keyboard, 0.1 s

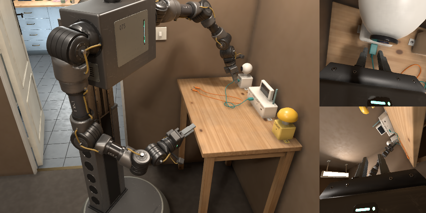R 140 731 974, 77 -18 60, -12 90 43, 30. L 487 802 1590, 38 93 4, 11 0 -99, 30. Base. Camera 849, 0 53 85, 100 0 0

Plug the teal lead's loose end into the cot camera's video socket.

L> r1
